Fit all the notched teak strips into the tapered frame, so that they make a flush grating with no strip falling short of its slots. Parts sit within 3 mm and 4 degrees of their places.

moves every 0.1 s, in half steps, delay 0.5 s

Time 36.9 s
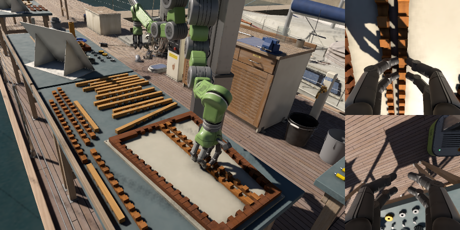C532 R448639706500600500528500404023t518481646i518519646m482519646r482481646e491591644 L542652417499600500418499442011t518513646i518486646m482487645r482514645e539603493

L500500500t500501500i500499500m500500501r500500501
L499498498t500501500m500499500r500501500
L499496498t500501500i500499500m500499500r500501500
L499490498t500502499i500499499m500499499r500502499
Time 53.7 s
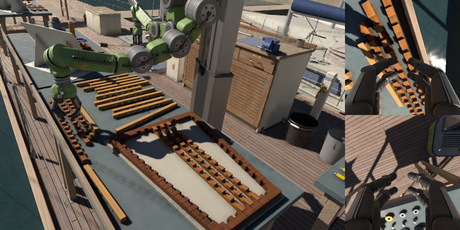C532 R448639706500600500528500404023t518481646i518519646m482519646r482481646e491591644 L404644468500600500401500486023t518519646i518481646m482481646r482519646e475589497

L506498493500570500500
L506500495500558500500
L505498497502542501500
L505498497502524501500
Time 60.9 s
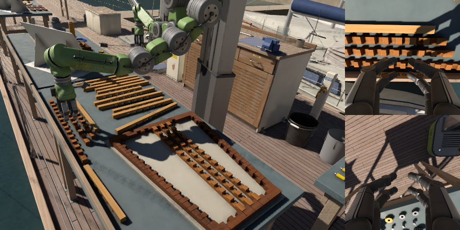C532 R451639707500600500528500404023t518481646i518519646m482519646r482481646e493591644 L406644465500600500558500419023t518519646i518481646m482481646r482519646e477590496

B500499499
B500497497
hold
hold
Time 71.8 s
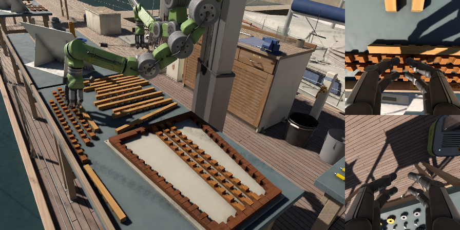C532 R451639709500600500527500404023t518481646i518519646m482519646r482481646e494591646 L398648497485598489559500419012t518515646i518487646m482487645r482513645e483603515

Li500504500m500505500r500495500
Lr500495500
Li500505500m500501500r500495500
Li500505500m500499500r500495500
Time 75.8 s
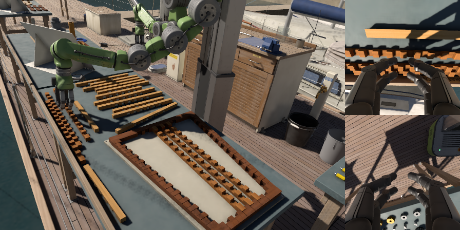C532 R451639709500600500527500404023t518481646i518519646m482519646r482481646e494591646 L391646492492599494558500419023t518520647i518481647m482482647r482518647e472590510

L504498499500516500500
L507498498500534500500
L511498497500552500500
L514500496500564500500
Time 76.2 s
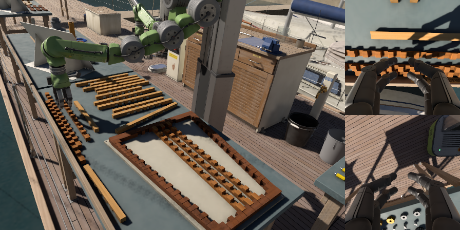C532 R451639708500600500527500404023t518481646i518519646m482519646r482481646e494591646 L391644492500600500559500419023t518520647i518481647m482481647r482519647e467582508

L514498496500570500500
L513498497500572500500
L513498497500572500500
L515500498500572500500
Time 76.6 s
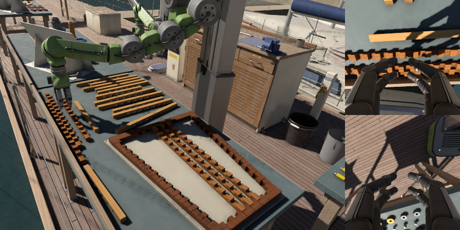C532 R451639708500600500527500404023t518481646i518519646m482519646r482481646e494591646 L391644492500600500552500415023t518520647i518481647m482481647r482519647e467583508

L513500497500572500500
L514500496500572500500
L514498496500570500500
L514498496500568500500
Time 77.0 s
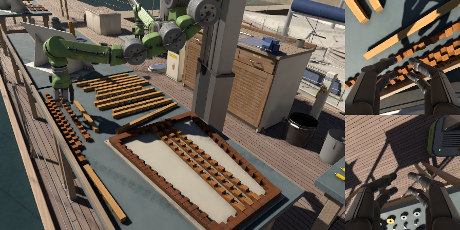C532 R451639708500600500527500404023t518481646i518519646m482519646r482481646e494591646 L393644491500600500509500400023t518520647i518481647m482481647r482519647e469585508

L513498497500558500500
L509498498500542500500
L506500500500524500500
hold
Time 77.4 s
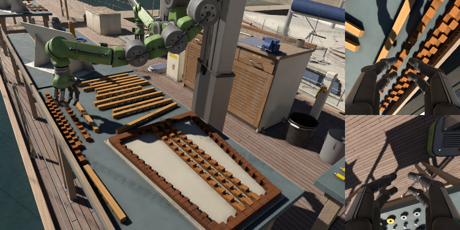C532 R451639708500600500527500404023t518481646i518519646m482519646r482481646e494591646 L396644491500600500452500412023t518520647i518481647m482481647r482519647e471587508

L502498499
hold
L502502499
L502516499
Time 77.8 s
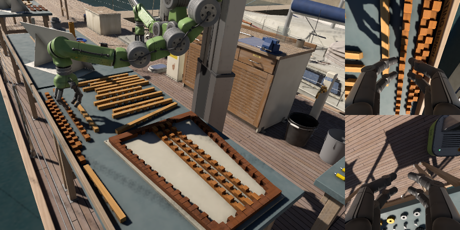C532 R451639708500600500527500404023t518481646i518519646m482519646r482481646e494591646 L398644491500600500423500436023t518520647i518481647m482481647r482519647e473588508

L503530497
L503538497
L501536498502500501500
L502530499
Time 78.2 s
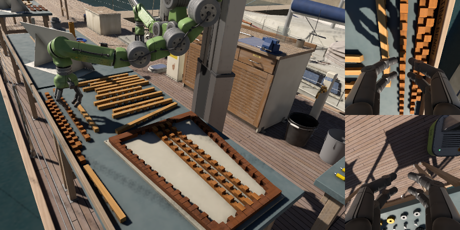C532 R451639708500600500527500404023t518481646i518519646m482519646r482481646e494591646 L398644491500600500419500442023t518520647i518481647m482481647r482519647e473588508

L504524499t500496500i500503500m500503500r500497500
L502514499t500494500i500505500m500506500r500495500
L502506499t500494500r500495500
Lt500494500i500505500m500506500r500495500
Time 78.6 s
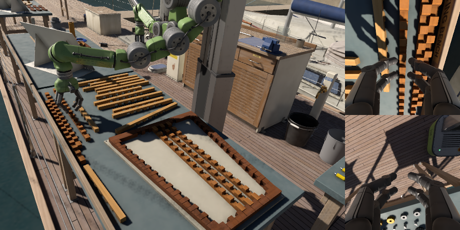C532 R451639708500600500527500404023t518481646i518519646m482519646r482481646e494591646 L398650490500600500419500442023t518520647i518481647m482481647r482519647e473589508

Lt500494497i500507497m500508497r500493497
Lt500484492i500522490m500523489r500478490
L502498499t500475486i500535480m500535479r500466480
L502486499t500472484i500538476m500538475r500462476
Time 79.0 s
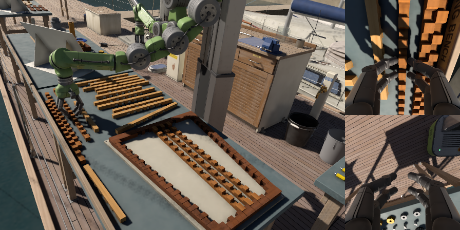C532 R451639708500600500527500404023t518481646i518519646m482519646r482481646e494591646 L398655490501600501419501442017t518517647i518483647m482483647r482517647e473589508

L502472501t500473485m500538476r500463477
L502460501
L504456499
L504460499i500537477
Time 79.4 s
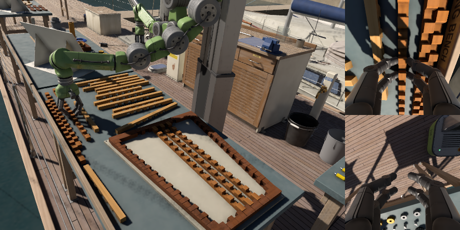C532 R451639709500600500527500404023t518481646i518519646m482519646r482481646e494591646 L398655490500600500419501442014t518514647i518485647m482485647r482515647e473589508

L502470499
L502482499
L502492499
hold
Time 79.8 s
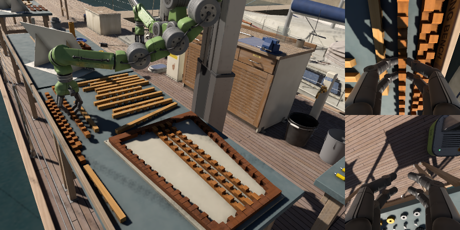C532 R451639708500600500527500404023t518481646i518519646m482519646r482481646e494591646 L398651490500600500419500442011t518513646i518486646m482486646r482514646e473589508

hold
L525496486
L549494472499500502500
L576492459
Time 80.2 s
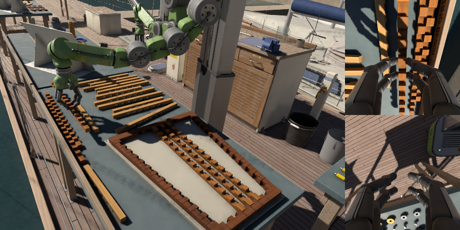C532 R451639708500600500527500404023t518481646i518519646m482519646r482481646e494591646 L398645490500600500419500442011t518513646i518486646m482486646r482514646e473587508

L591490451498500501500
L599490445
L601492443
L599494443500500500500
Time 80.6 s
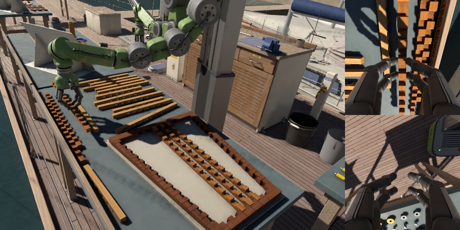C532 R451639709500600500527500404023t518481646i518519646m482519646r482481646e494591646 L399644490500600500419500442011t518513646i518486646m482486646r482514646e474588508

L599496443498500501500
L599496445
L601496445
L601498443500500500500
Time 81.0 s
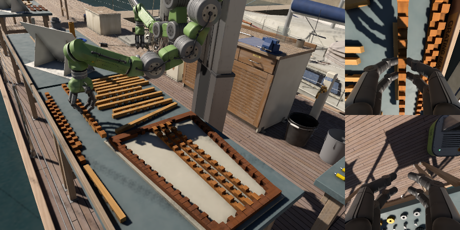C532 R451639708500600500527500404023t518481646i518519646m482519646r482481646e494591646 L419642479498600499419498442011t518513646i518486646m482486646r482514646e488598506

L601498443498500501500
L601498445
L599500445498500499500
L601500445498500499500
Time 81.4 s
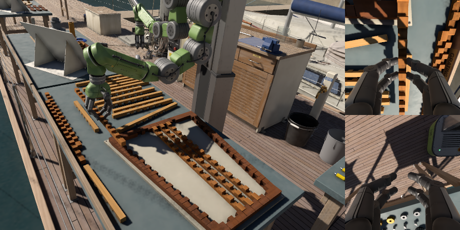C532 R451639708500600500527500404023t518481646i518519646m482519646r482481646e494591646 L436642469497600498419496442011t518513646i518486646m482486646r482514646e503603505

L601500445498502501500
L601500445
L601502445
L600502447498500501500
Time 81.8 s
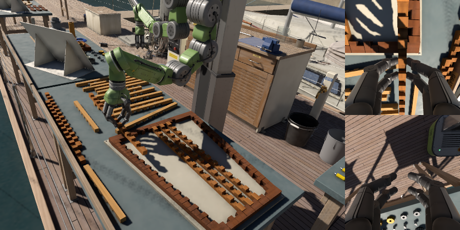C532 R451639708500600500527500404023t518481646i518519646m482519646r482481646e494591646 L457641457496600497419494442011t518513646i518486646m482486646r482514646e516605505

L602502450
L603502452498500501500e524504496
L604502457e523504494
L606504464498500499500
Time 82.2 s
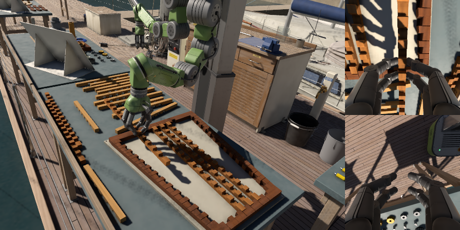C532 R451639708500600500527500404023t518481646i518519646m482519646r482481646e494591646 L477641446494600496419493442011t518513646i518486646m482486646r482514646e525605506

L609502468498500501500
L609504475
L610506479498500501500
L610508485
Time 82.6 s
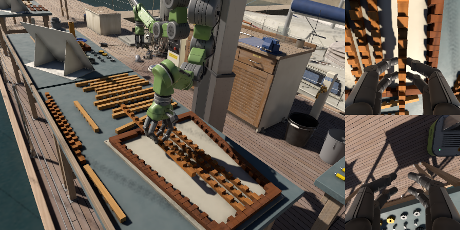C532 R451639708500600500527500404023t518481646i518519646m482519646r482481646e494591646 L498642435493600495419491443011t518513646i518486646m482486646r482514646e531605505

L610508492
L611510496498500499500
L608510499498500501500
L589508502
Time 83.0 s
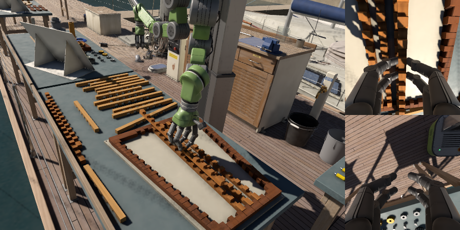C532 R451639708500600500527500404023t518481646i518519646m482519646r482481646e494591646 L523643428491599493419489443011t518513646i518486646m482486646r482514646e536605504

L566506502
L535502502
L512500501
hold
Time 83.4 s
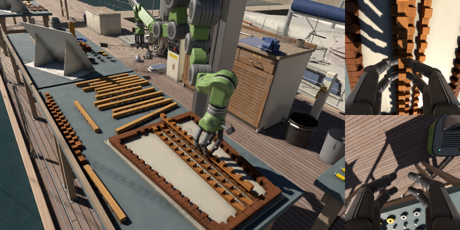C532 R451639708500600500527500404023t518481646i518519646m482519646r482481646e494591646 L543644426490599492419487443011t518513646i518486646m482486646r482514646e541605504

hold
hold
hold
L498500499
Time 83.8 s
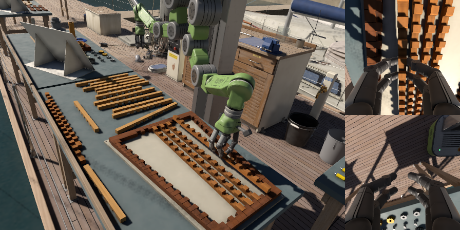C532 R452639708500600500527500404023t518481646i518519646m482519646r482481646e494591646 L558646427489599492419486443011t518513646i518486646m482486646r482514646e545605503

hold
hold
hold
L500502500
L500506500499500502500
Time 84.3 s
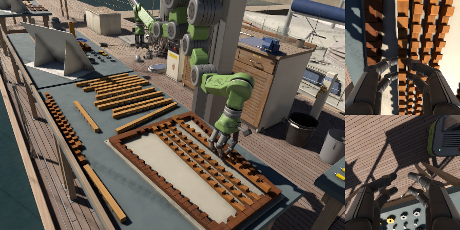C532 R451639708500600500527500404023t518481646i518519646m482519646r482481646e494591646 L558646427490599492419487443011t518513646i518486646m482486646r482514646e545605503

L500510500
L502512501
L501512502
L498508506
L494504507
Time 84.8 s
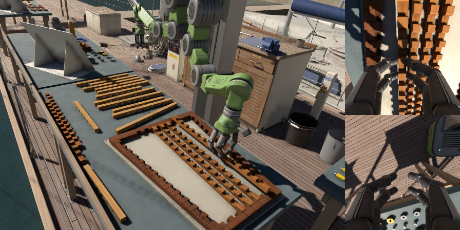C532 R451639708500600500527500404023t518481646i518519646m482519646r482481646e494591646 L557646427490599492419487443011t518513646i518486646m482486646r482514646e544605503

L496504505502500501500
L499504502
L503506503502500501500
L505508504503500497500
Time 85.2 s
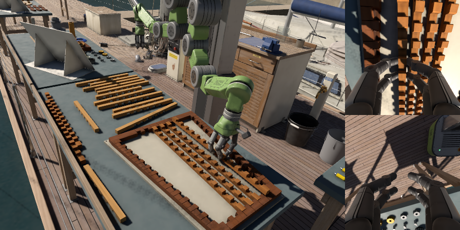C532 R452639708500600500527500404023t518481646i518519646m482519646r482481646e494591646 L557649427489599491419486443011t518513646i518486646m482486646r482514646e544606504

L503510503507500491500
L499510498510500486500
L497510497510500486500
L497510497510500488500
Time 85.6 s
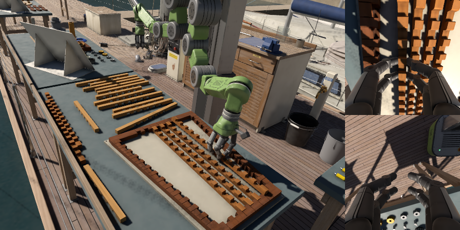C532 R452639708500600500527500404023t518481646i518519646m482519646r482481646e494591646 L557649427489599492419486443011t518513646i518486646m482486646r482514646e544606504

hold
hold
hold
hold
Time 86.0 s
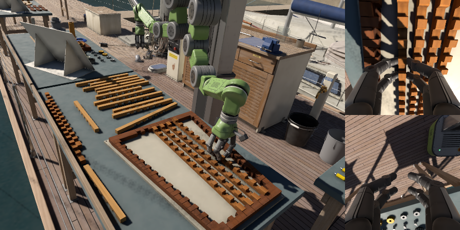C532 R451639708500600500527500404023t518481646i518519646m482519646r482481646e494591646 L557651427496600497418495443011t518513646i518486646m482486646r482514646e544606503

L500502500t500479489i500532482m500531482r500470483
Lt500492497i500513495m500513495r500488495
L502502501t500501500i500500501m500500501r500500501
L504500501t500501500i500499500m500499500r500501500
L502496501t500502500i500499500m500499500r500502500
L500492500501500498500t500501499i500498499m500498499r500502499
L494474500501502498500t500502499i500497499m500497499r500503499
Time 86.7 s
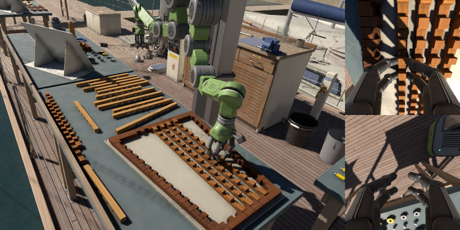C532 R451639708500600500527500404023t518481646i518519646m482519646r482481646e494591646 L557652427500600500418500443011t518513646i518486646m482486646r482514646e543605501

L482456499500506500500
L447460497500514500500t500502500i500499500m500498500r500502500
L412474496500522500500r500501501
L391486496500528500500t500501501i500500501
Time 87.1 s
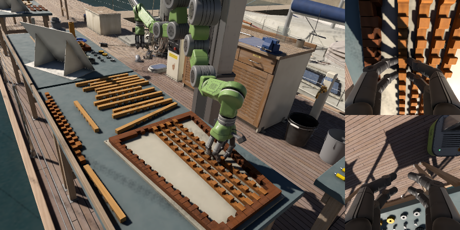C532 R451639708500600500527500404023t518481646i518519646m482519646r482481646e494591646 L557652428499600500418500442017t518516647i518483647m482484647r482516647e543605501

L386488499500530500500t500501501
L386490505499530502500
L388492512501528502500
L390494521501528502500
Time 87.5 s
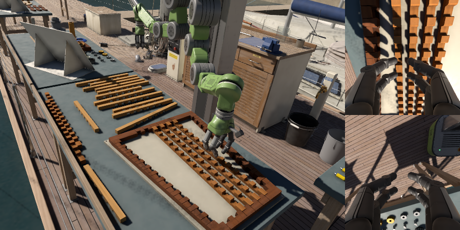C532 R452639708500600500527500404023t518481646i518519646m482519646r482481646e494591646 L554646427500600500417500445021t518518646i518481646m482482646r482518646e542602501

L391494525499530502500
L393494532499530502500
L394496536499528502500
L395496541501528502500
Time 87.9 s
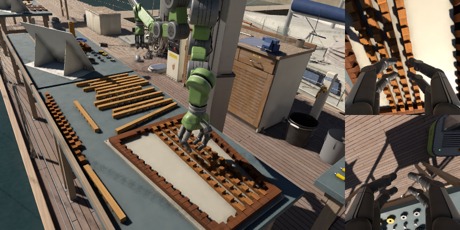C532 R451639708500600500527500404023t518481646i518519646m482519646r482481646e494591646 L528643427501600500406501465022t518519647i518481647m482481646r482519647e536601501

L396496543501530502500
L398496546499530502500
L400498546499528502500
L400498546501528502500
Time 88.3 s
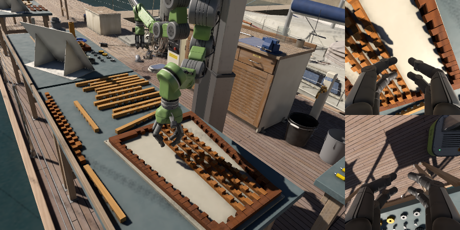C532 R451639708500600500527500404023t518481646i518519646m482519646r482481646e494591646 L508642431501600500401501483022t518519647i518481647m482481646r482519647e530600502

L399500548501528502500
L399500548501528502500
L401500549499530502500
L401500549499530502500
